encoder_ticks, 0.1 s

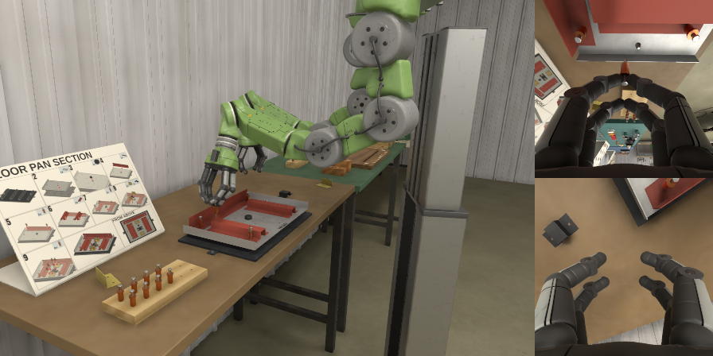R joints 20 -6 43 77 117 151 59, 464 -335 970, 0 0 -100, 78 62 0, 42, tips 19 -29 147, 18 29 146, -18 29 147, -18 -29 147. L joints -27 -12 60 58 26 -137 50, 495 108 988, 15 40 -90, -93 36 0, 4, tips 19 10 147, 18 -10 147, -18 -5 146, -18 7 146. Torso joints 824. Base. Camera 212 1151 1352, 12 -96 -27, -99 -13 2
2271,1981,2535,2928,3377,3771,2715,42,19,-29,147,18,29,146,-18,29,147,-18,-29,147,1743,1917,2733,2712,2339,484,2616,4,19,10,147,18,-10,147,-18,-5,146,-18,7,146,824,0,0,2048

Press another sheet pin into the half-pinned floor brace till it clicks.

2272,1982,2535,2927,3378,3771,2715,41,19,-29,147,18,29,146,-18,29,147,-18,-29,147,1670,1970,2737,2628,2359,463,2714,0,19,6,145,18,-3,145,-18,1,144,-18,1,144,824,0,0,2048
